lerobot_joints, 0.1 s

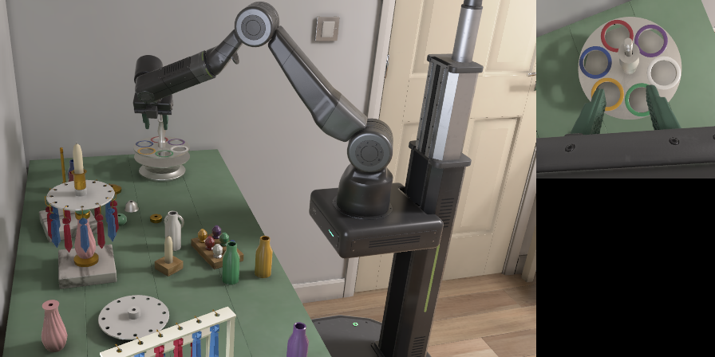R joints 28 55 61 -31 62 -87, 570 -448 187, -13 -45 -88, -96 28 0, 46. Torso joints 449. Base. Camera 785 1353 867, -28 -86 -43, -96 29 6
{"j1.pos": 27.8, "j2.pos": 54.7, "j3.pos": 61.5, "j4.pos": -31.4, "j5.pos": 61.9, "j6.pos": -86.8, "grip.pos": 42, "t1.pos": 449.1, "forward.pos": 0.0, "left.pos": 0.0, "turn_left.pos": 0.0}

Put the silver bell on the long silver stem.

{"j1.pos": 24.0, "j2.pos": 55.6, "j3.pos": 61.5, "j4.pos": -27.6, "j5.pos": 62.5, "j6.pos": -84.8, "grip.pos": 51, "t1.pos": 449.0, "forward.pos": -0.1, "left.pos": 0.0, "turn_left.pos": 0.0}
